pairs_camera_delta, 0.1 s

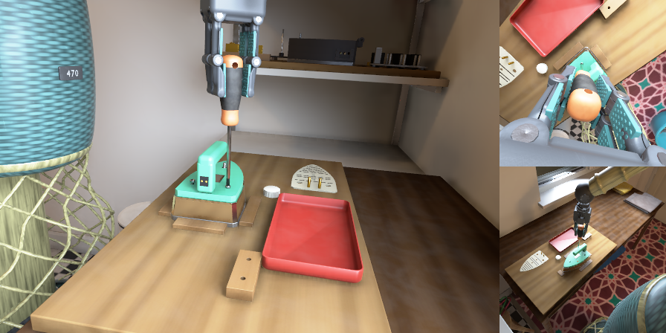R -29 -123 513, -5 95 30, -91 8 -40, 31. Camera 280, 5 -95 -31

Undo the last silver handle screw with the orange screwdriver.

position x=+0 y=+3 z=-1 rotation rx=+2.1 ry=-27.8 rz=-8.5 grip=-10
